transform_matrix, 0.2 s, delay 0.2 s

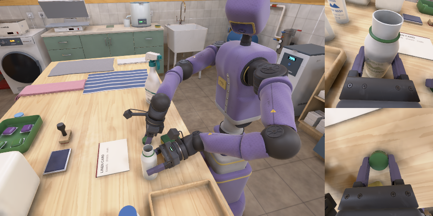R 461 100 15, 31 -5 -95, -13 -99 1, 34. L 480 245 54, 97 14 -18, 14 -99 0, 46. Camera 508 583 493, -18 -80 -57, -97 23 -1
right matrix: 0.942 -0.134 0.308 0.461 -0.124 -0.991 -0.050 0.100 0.312 0.009 -0.950 0.015; gripper: 0.034
left matrix: 0.175 0.144 0.974 0.480 0.029 -0.990 0.142 0.245 0.984 0.004 -0.177 0.054; gripper: 0.046

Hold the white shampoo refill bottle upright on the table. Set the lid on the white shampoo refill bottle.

right matrix: 0.942 -0.134 0.308 0.460 -0.124 -0.991 -0.051 0.106 0.312 0.010 -0.950 0.045; gripper: 0.000
left matrix: 0.175 0.136 0.975 0.480 0.020 -0.991 0.135 0.243 0.984 -0.004 -0.176 0.061; gripper: 0.036
